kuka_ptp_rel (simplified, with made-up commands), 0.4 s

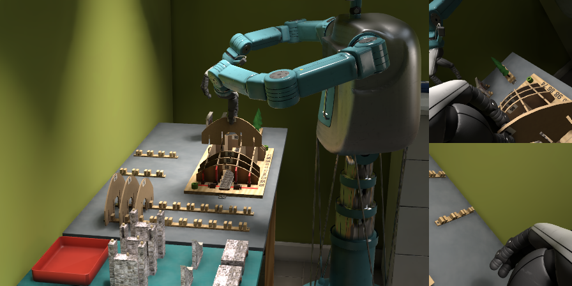R joints 73 73 -77 111 55 -57 46, 501 -358 194, 0 0 -100, 100 1 0, 26, tips 15 27 124, 24 67 126, 7 67 126. L joints 79 25 -81 86 106 -61 -49, 451 1 193, -2 -7 -100, 19 98 -7, 0, tips 15 -40 125, 24 -55 126, 7 -55 126. Torso joints 369. Base. Camera 563 2150 817, -2 -95 -31, -100 3 0

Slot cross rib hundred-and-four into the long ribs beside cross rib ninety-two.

R: GRIP(25.8)
L: PTP_REL {A1 -3.78, A2 -0.78, A3 -0.88, A4 -2.65, A5 -1.53, A6 2.07, A7 -3.45}
